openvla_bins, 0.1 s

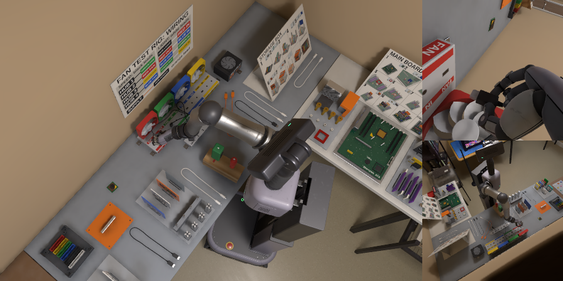R -262 -24 1650, -68 -28 68, -63 69 -35, 2, tips 14 32 90, 15 55 92, 5 38 52, -8 37 46. Base. Camera 2443, 5 -36 -93

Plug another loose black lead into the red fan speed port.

127 131 134 128 127 128 0 128 128 128 128 129 127 128 128 128 128 128 128 128 128 128
